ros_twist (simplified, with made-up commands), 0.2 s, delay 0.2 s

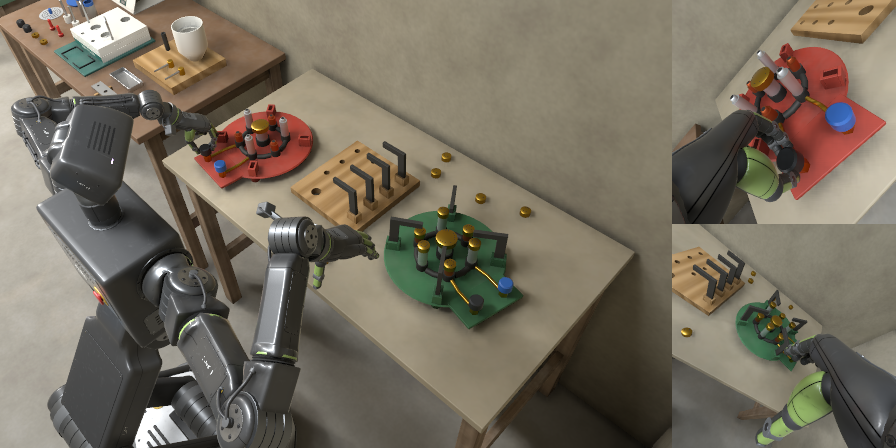R 297 -360 1154, 1 0 -100, 100 -1 1, 96, tips 15 -12 123, 21 106 124, 4 106 125, -13 107 122, -28 104 102. L 445 403 899, 0 0 -100, -96 29 0, 25, tips 16 -26 124, 23 -67 126, 7 -66 125, -10 -43 56, -22 -42 51. Base. Camera -147 -887 2082, 42 50 -76, 72 -69 -6

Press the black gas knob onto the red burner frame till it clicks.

right_twist: {linear: {x: -0.002, y: -0.001, z: 0.000}, angular: {x: 0.00, y: 0.00, z: 0.00}}
right_gripper: {position: 0.096}
right_thumb: {thumb_x: 0.000, thumb_y: 0.000, thumb_z: 0.000}
right_index: {index_x: 0.000, index_y: 0.000, index_z: 0.000}
right_middle: {middle_x: 0.000, middle_y: 0.000, middle_z: 0.000}
right_ring: {ring_x: 0.000, ring_y: 0.000, ring_z: 0.000}
right_little: {little_x: 0.000, little_y: 0.000, little_z: 0.000}
left_twist: {linear: {x: -0.001, y: -0.002, z: -0.024}, angular: {x: 0.00, y: -0.01, z: 0.00}}
left_gripper: {position: 0.010}
left_thumb: {thumb_x: -0.009, thumb_y: 0.000, thumb_z: 0.000}
left_index: {index_x: 0.000, index_y: 0.000, index_z: 0.000}
left_middle: {middle_x: 0.000, middle_y: 0.000, middle_z: 0.000}
left_ring: {ring_x: 0.000, ring_y: 0.000, ring_z: 0.000}
left_little: {little_x: 0.000, little_y: 0.000, little_z: 0.000}
cmd_vel: {linear: {x: 0.000, y: 0.000}, angular: {z: 0.00}}
